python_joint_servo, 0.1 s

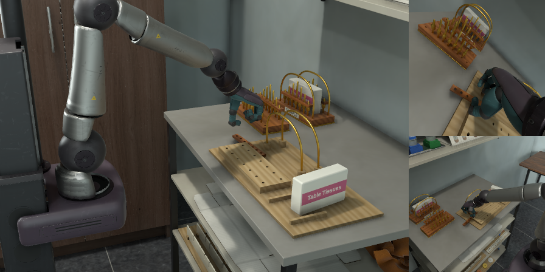R joints 2 10 11 109 -6 24 5, 535 81 67, 0 0 -100, 99 13 0, 16, tips 17 25 106, 17 68 107, 6 43 74, -10 40 66, -22 39 60. Torso joints 503. Base. Camera -50 -1225 668, 30 86 -41, 94 -33 0
arm.servo_j([0.026, 0.176, 0.185, 1.900, -0.103, 0.423, 0.091])
arm.gripper.move(0.016)
arm.move_thumb(0.017, 0.025, 0.106)
arm.move_index(0.017, 0.068, 0.107)
arm.move_middle(0.006, 0.043, 0.074)
arm.move_ring(-0.010, 0.040, 0.066)
arm.move_little(-0.022, 0.039, 0.060)
torso.move(0.503)
base.move(0.000, 0.000, 0.000)

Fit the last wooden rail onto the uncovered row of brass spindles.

arm.servo_j([0.016, 0.209, 0.173, 1.934, -0.124, 0.357, 0.110])
arm.gripper.move(0.017)
arm.move_thumb(0.017, 0.024, 0.106)
arm.move_index(0.017, 0.068, 0.108)
arm.move_ring(-0.009, 0.040, 0.066)
arm.move_little(-0.021, 0.039, 0.059)
